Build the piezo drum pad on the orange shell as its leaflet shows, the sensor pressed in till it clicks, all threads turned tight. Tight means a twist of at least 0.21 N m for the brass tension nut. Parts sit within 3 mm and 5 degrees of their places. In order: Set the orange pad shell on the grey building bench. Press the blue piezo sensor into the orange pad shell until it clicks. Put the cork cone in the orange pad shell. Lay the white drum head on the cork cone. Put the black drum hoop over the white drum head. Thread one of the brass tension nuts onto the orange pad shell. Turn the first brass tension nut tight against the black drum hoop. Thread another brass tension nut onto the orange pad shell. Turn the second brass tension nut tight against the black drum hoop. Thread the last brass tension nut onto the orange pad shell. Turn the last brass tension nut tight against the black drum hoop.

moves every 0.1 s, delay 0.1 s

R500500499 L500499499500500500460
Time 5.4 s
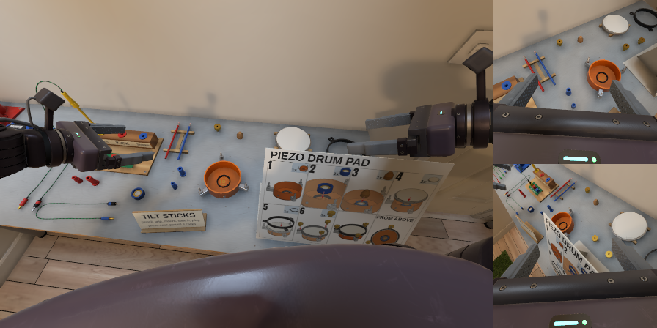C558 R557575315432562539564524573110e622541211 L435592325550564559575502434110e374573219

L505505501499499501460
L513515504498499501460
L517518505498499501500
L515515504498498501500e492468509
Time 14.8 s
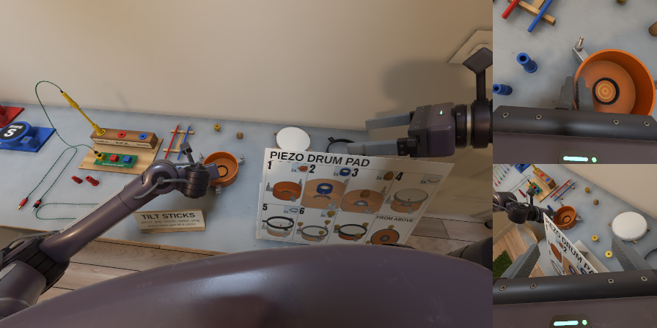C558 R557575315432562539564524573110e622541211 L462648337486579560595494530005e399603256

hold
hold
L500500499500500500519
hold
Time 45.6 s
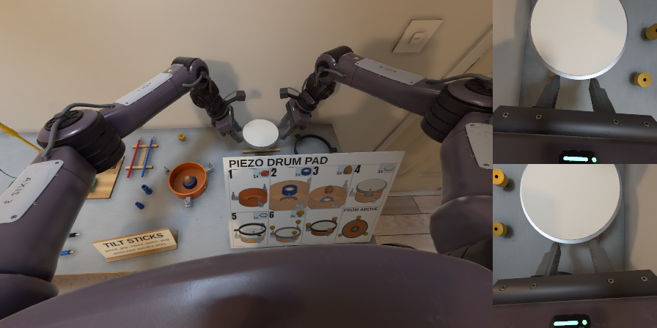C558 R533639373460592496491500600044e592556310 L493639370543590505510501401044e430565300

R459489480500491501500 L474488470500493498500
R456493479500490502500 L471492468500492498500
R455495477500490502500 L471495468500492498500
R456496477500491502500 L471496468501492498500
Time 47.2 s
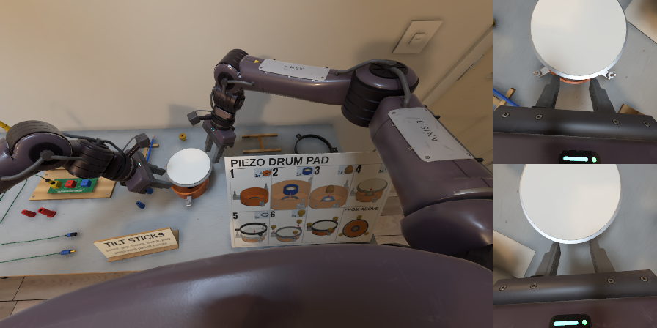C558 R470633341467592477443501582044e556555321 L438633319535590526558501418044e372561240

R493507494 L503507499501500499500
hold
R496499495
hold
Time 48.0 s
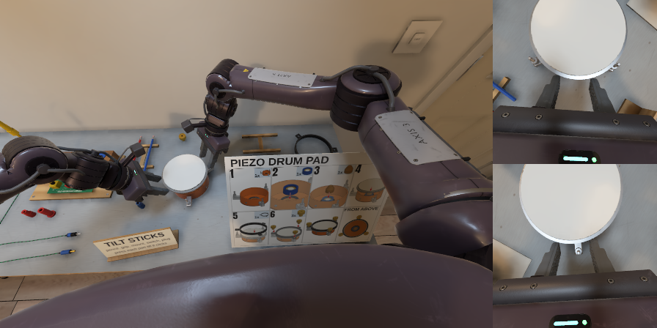C558 R467639340468592476441501581044e552557320 L436638317535590527559501420044e371561237

R496516496 L506515501
R496511495 L506512501
R496508495 L506508501
R496507495 L506506501
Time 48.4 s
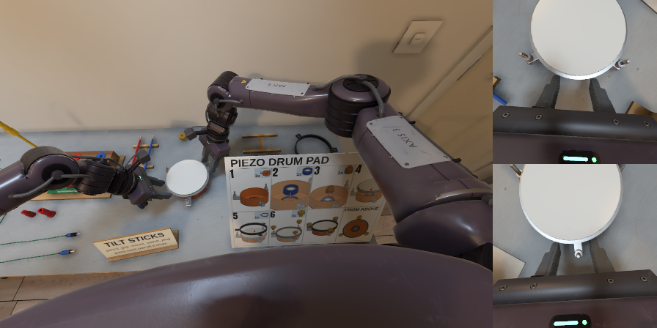C558 R467646339468592475441502581044e551561319 L436645316536590526559500420044e372563238

R496507495499499501500 L505506501
R495505496 L505504500500501498500
hold
hold
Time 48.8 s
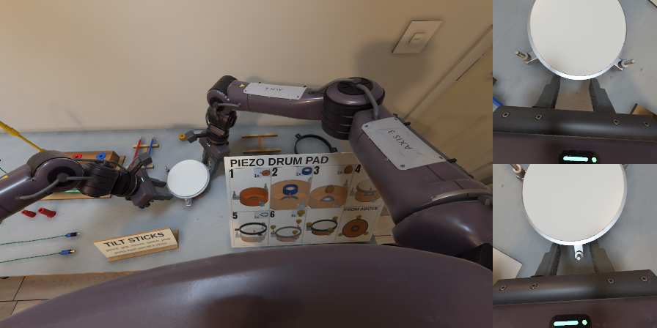C558 R467649339469592474440502580044e549562319 L436648317536589526560500420044e372564238

hold
R500499499 L503499498
R503498501 L500499496
R505498502 L498499495
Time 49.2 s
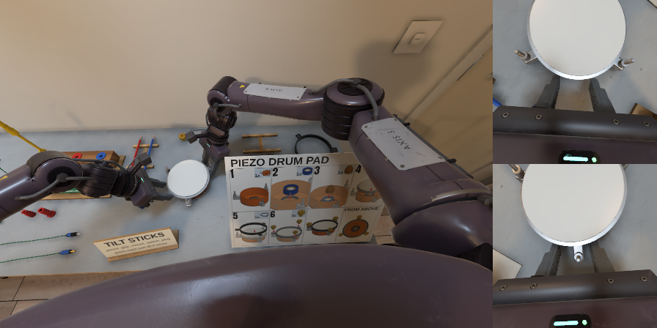C558 R467649339468591474440502580044e549562319 L436648316537589526559499419044e372564238

R506498502 L497498495
R504499501 L498498497
R502499500
hold
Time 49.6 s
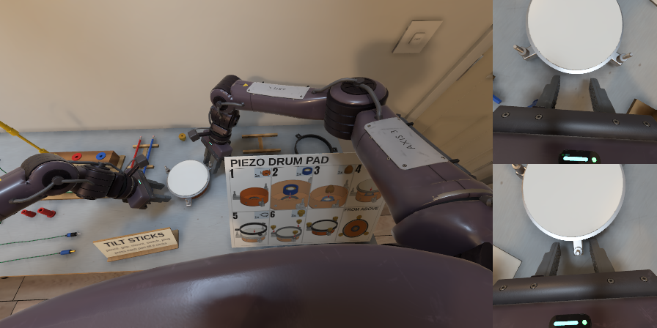C558 R468649340468591474441502580044e551562319 L434647315537589526559499419044e372563236

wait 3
R502499499 L502500500
R503500499 L503500501
hold
hold
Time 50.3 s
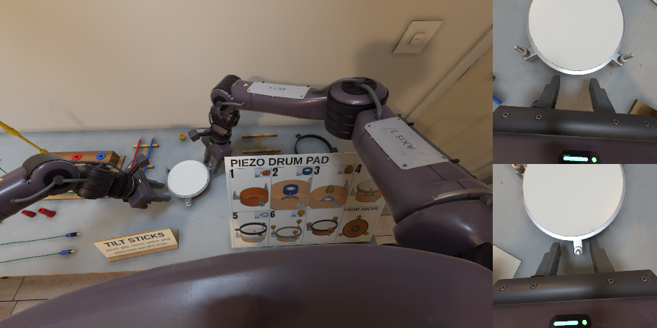C558 R469649340468591474441502581044e551562319 L435648315537589526559499419044e372563237

hold
R504486501 L500492498
R508473503500501500486 L499485498
R518468507500503501500 L497478497
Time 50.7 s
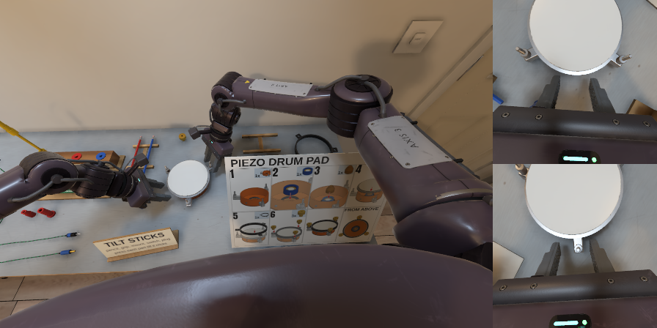C558 R470645341468591475441502581044e552561319 L435645315537589526559499419044e372562236

R529470510500506501500 L496473496
R539481514500509502500 L495470499501497500500
R546494515499511502500 L493471502502495500500
R548500516499512502500 L492479506502492499500
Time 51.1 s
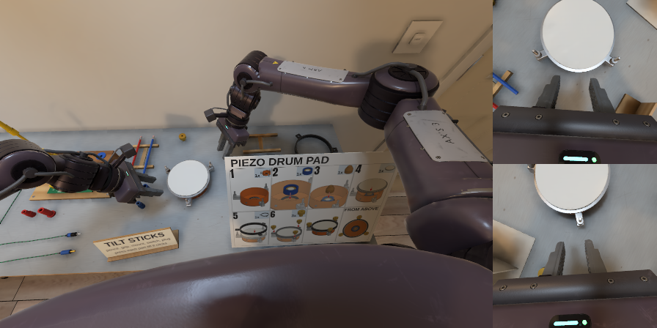C558 R483635347463590478450500587030e566556320 L432634315536589529561500421044e371558233

R548501516500512502500 L492488510503490498500
R547500516500513502500 L492493511503490498500
R547500516500513502500 L491494510503490498500
R548500516500512502500 L492493511504489498500
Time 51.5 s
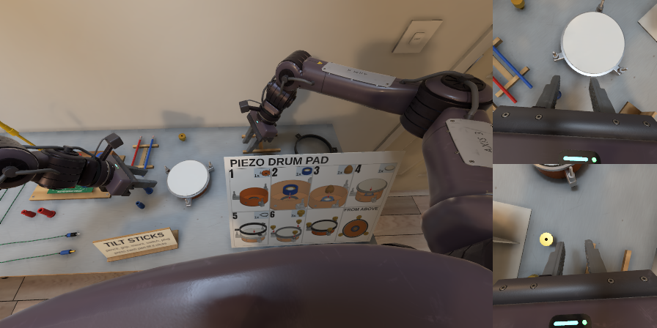C558 R504635354457589486468499595030e585557314 L428629319534586537572501431044e370555229

R549500516500512502500 L492493511504489499500
R548500517500512502500 L492494511503489499500
R548500517500513502500 L492494510503489498500
R548500517500513502500 L491494511503489498500
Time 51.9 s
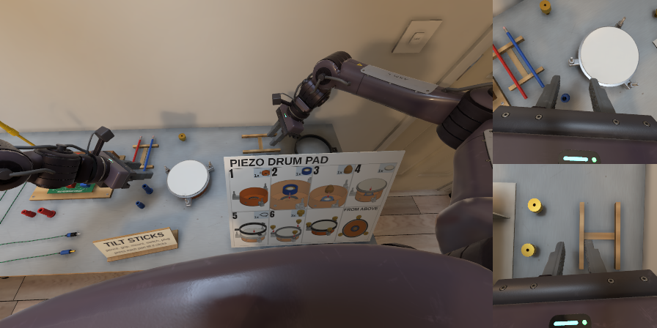C558 R525635362452588495487499599030e599557307 L424626325529583547583503444044e370553227

R548500516500512502500 L491494510503490498500
R548500516500512502500 L492493510504490498500
R548500517500513501500 L491493510504489499500
R548500516500513502500 L491494510503489499500
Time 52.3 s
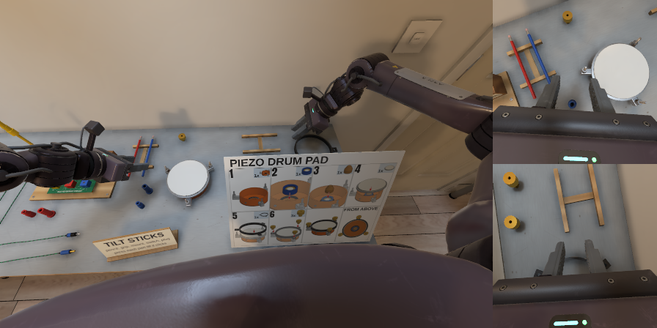C558 R547636370449586504506499600030e608557300 L419623330523580555591503459044e370553226

R548500516500512502500 L491494511503489498500
R547503517500512502500 L491493511504490498500
R542507516500512501500 L490493510504490499500
R528517512500509501500 L491494509503490499500
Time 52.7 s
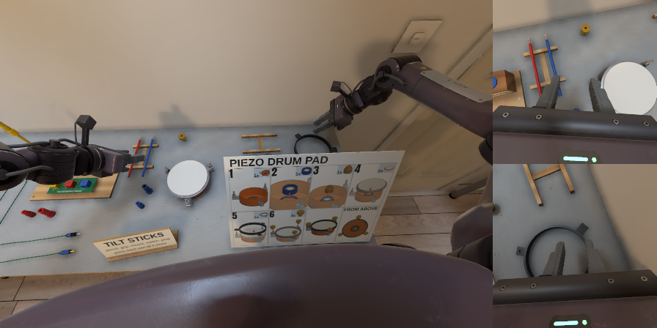C558 R568637378449585514526500597030e611557296 L415621335515577563597502474044e370553226

R512524509500505501500 L492495507503491498500
R501525505 L494496505502494499500
R495521502 L496498503501496500500
R496512500 L498498502
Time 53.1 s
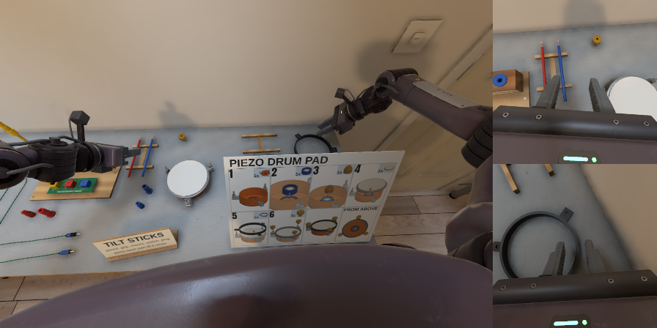C558 R573647382449584517532501595030e608561298 L412619338509574566599501486044e370553226

L499499499
hold
hold
hold
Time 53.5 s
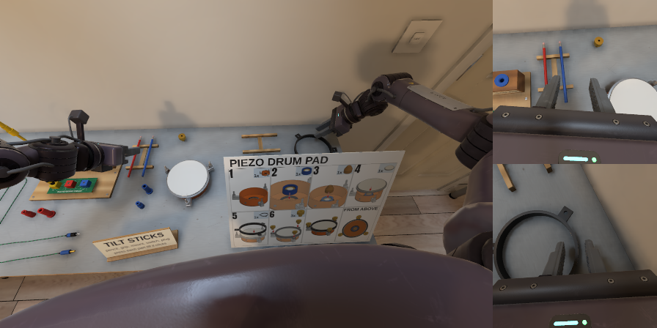C558 R572649382449584517532500595030e607563299 L412619339508574567599501487044e370553227

hold
R499499499 L499500500
R498499499
hold
hold
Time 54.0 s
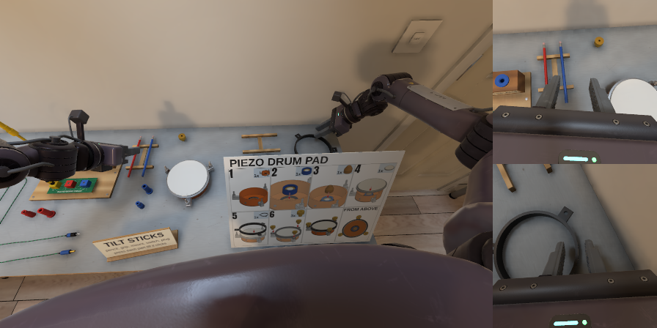C558 R572649382449584517532500595030e607563299 L412619339508574567599501487044e370554227

hold
R500500498
R500502498501501500500
R501504499
R501504499
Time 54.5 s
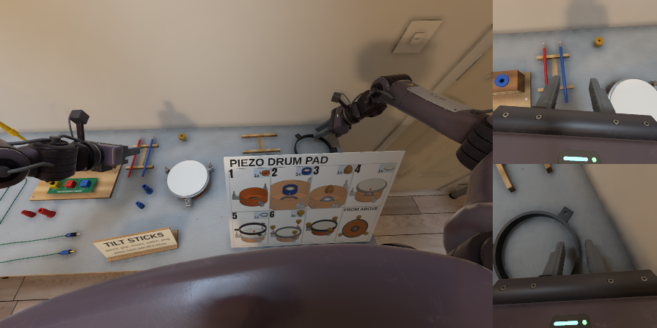C558 R572650382449584518532500595030e608563298 L412619339508574567599501487044e370554227

R500503499
R500504499
R500504499
R500504499
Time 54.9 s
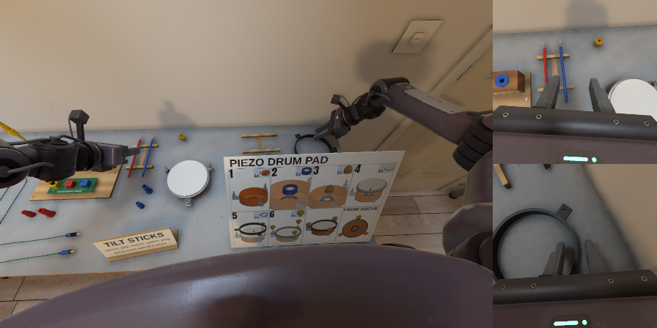C558 R572652382449584518533500595030e607564299 L412619339508574567599501487044e370554227

R500503499
hold
hold
R499498498500500500470
hold
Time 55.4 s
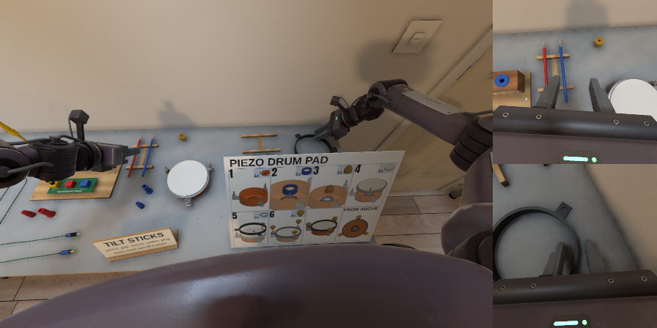C558 R572653382449584518533500595030e607565299 L412619339508574567599501487044e370554227

R500499499
hold
hold
hold
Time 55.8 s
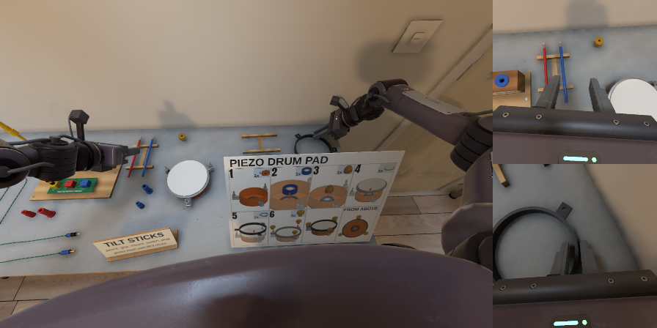C558 R572653382449584518533500595009e607565299 L412619339508574567599501487044e370554227

hold
hold
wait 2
R500485498
R498471498
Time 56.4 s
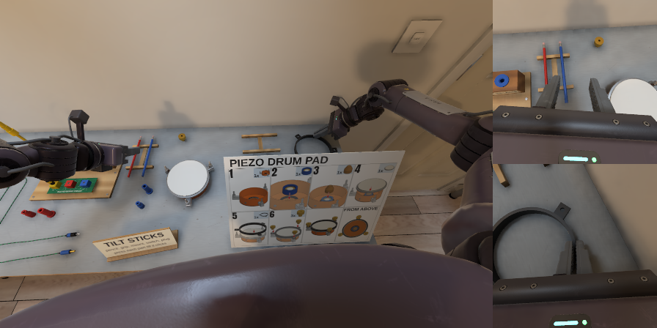C558 R572653382449584518533500595004e607565299 L412619339508574567599501487044e370554227

R489461497500499500500
R477459496500497500500
R463470495499495500500 L499500498
R453484495499494500500
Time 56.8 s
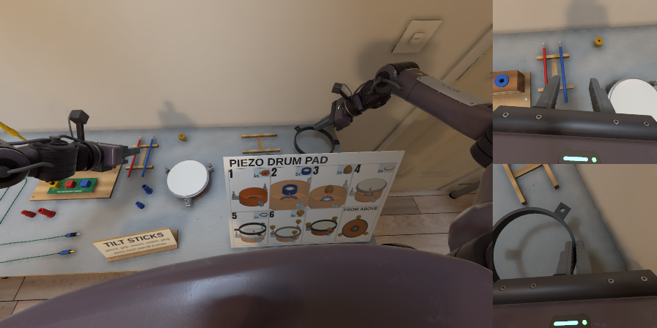C558 R567638381449584517531499595004e610559297 L411619339508574567599501487044e369554227

R448492495500494500500
R448493494500494500500
R448493493500494501500
R448493493500494501500
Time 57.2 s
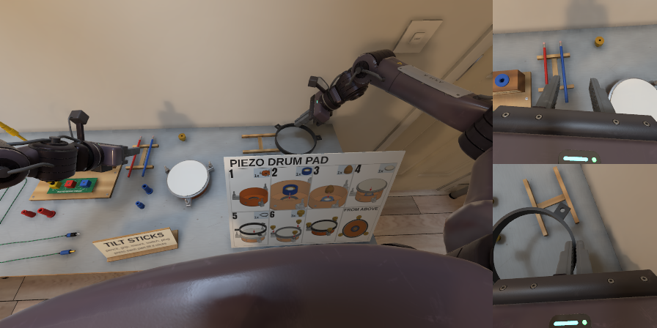C558 R545634379448585512522500598004e606558301 L411619339508574567599501487044e370553227

R448493493500494500500
R448493493500494500500
R448494492499494500500
R449494490500494500500
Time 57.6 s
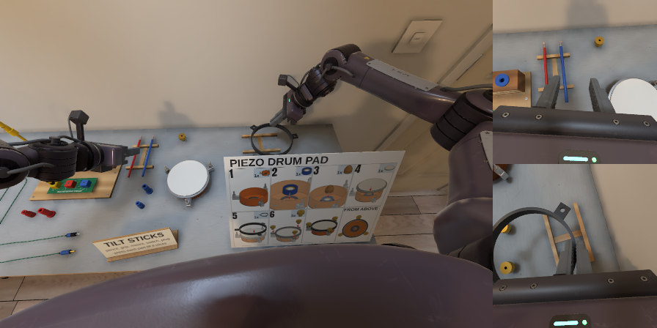C558 R521631377447584507513500599004e596559308 L411619339508574567599501487044e370553227

R450493488500493501500
R451493486500493501500
R452494483500493500500
R452495480500493500500
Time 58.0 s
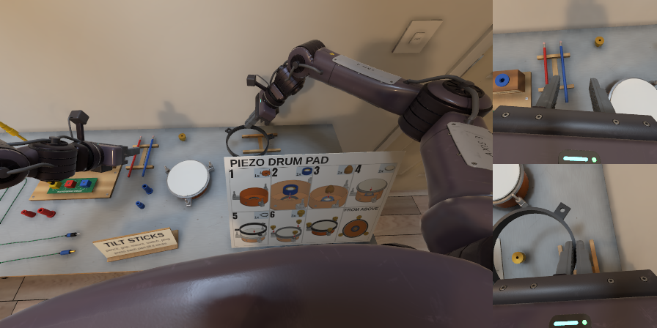C558 R499629372446584501502500600004e584559314 L412619338508574567599501487044e370553227

R453495478500493500500
R454495476500492500500
R455495474500492501500
R456495474500492501500
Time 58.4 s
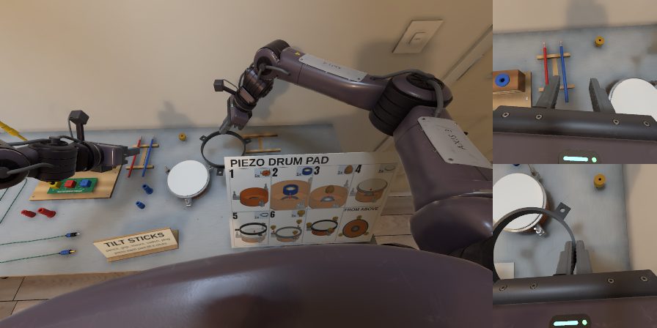C558 R477627363447585495491500600004e571559318 L412619338508574567599501487044e370553227

R456495474500492500500
R456495474500493500500
R459499475499493500500
R464504478499494500500
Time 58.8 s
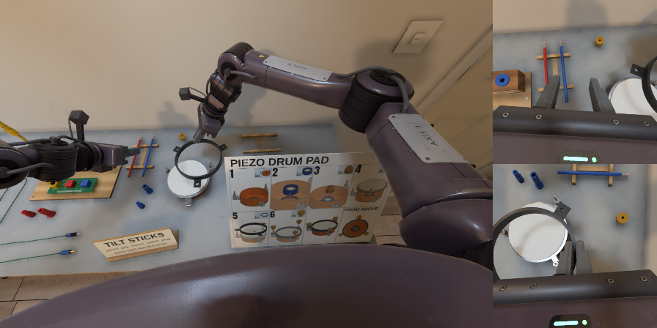C558 R456625352448584489479500598004e556558320 L412619338508574567599501487044e370553227

R477510485500496501500
R491513492
R499508497
R502502499500500500500
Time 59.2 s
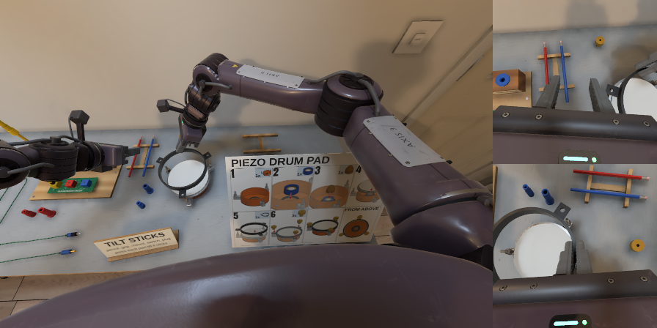C558 R445630345448584485473500596004e547560319 L412619339508574567599501487044e371553227

hold
hold
hold
hold
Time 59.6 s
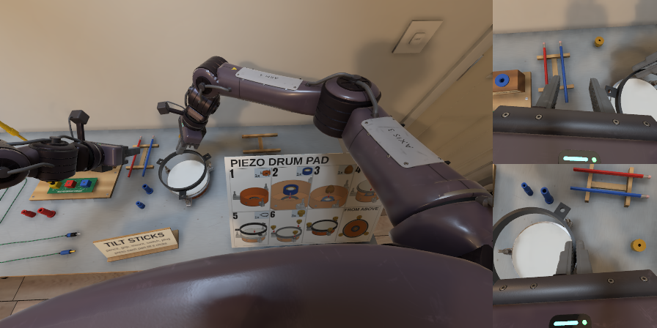C558 R445630345448584485472500596004e546560319 L412619339508574567599501487044e370553227

hold
R503499499
hold
hold
hold
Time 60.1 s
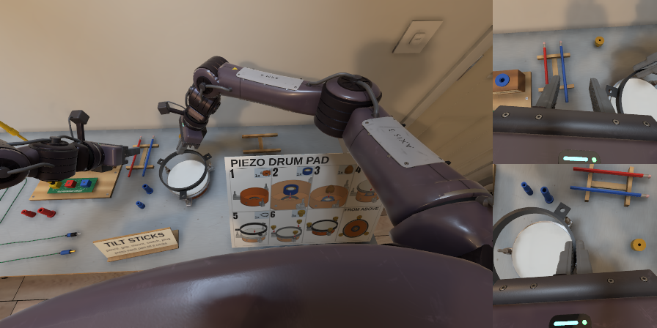C558 R445630345448584485473500596004e546560319 L412619339508574567599501487044e370553227

R502505499
R503512500500501500500
R502514500
R502511500
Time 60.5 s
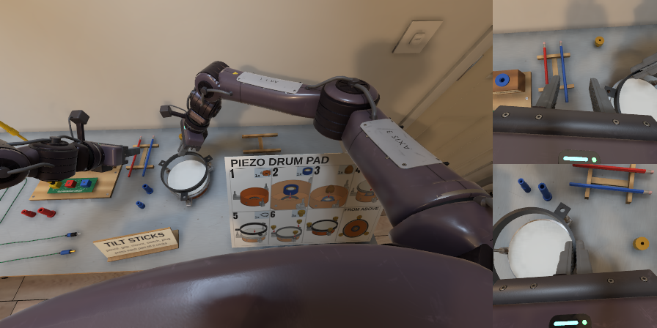C558 R446634345448584486473500596004e546562319 L412619339508574567599501487044e371553227

R501505499
R501501498
hold
hold
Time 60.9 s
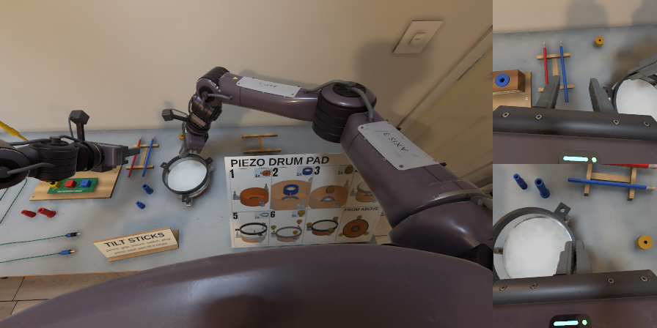C558 R446637346448584486473500596004e546563318 L412619339508574567599501487044e371553227

hold
R502501499
R502503499
R501503499
R501503499
